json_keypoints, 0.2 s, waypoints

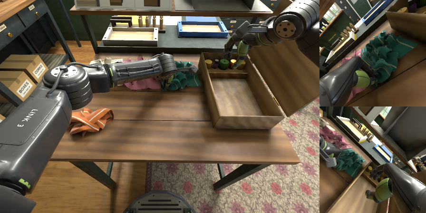R 558 -251 205, 9 1 -100, 98 17 9, 40, tips 15 19 124, 24 75 125, 6 74 125, -9 40 66, -21 39 60. L 624 -28 16, 2 0 -100, -100 2 -2, 0, tips 15 -39 126, 24 -48 125, 7 -49 126, -10 -40 66, -22 -39 60. Base. Head 0 52. Camera 99 12 522, 61 -1 -79, 0 -100 1
{"right": {"points": [547.7, -251.6, 324.4, 529.0, -255.6, 202.2, 587.9, -245.8, 207.6], "thumb": [15.4, 19.5, 124.1], "index": [23.8, 74.5, 125.5], "middle": [6.3, 74.2, 125.0], "ring": [-9.5, 40.3, 66.0], "little": [-21.0, 39.3, 59.7]}, "left": {"points": [621.8, -28.7, 136.0, 613.7, -28.3, 15.8, 633.7, -28.6, 16.1], "thumb": [14.7, -39.3, 125.6], "index": [24.5, -48.2, 125.0], "middle": [6.8, -49.4, 125.7], "ring": [-10.0, -40.1, 66.2], "little": [-21.5, -39.2, 59.5]}, "base": [0.0, 0.0, 0.000], "head": [-0.001, 0.907]}

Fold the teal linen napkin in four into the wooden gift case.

{"right": {"points": [547.7, -251.6, 324.4, 529.1, -255.6, 202.2, 588.0, -245.7, 207.6], "thumb": [15.6, 19.5, 124.1], "index": [23.8, 74.9, 125.5], "middle": [6.3, 74.6, 125.0], "little": [-21.5, 38.9, 59.2]}, "left": {"points": [621.0, -28.1, 131.2, 612.5, -27.7, 11.0, 632.5, -28.0, 11.3], "thumb": [15.8, -53.3, 120.7], "index": [22.5, -44.2, 123.0], "middle": [5.8, -42.4, 122.7], "ring": [-10.0, -40.1, 65.2], "little": [-21.5, -39.1, 58.5]}, "base": [-0.1, 0.0, 0.000]}
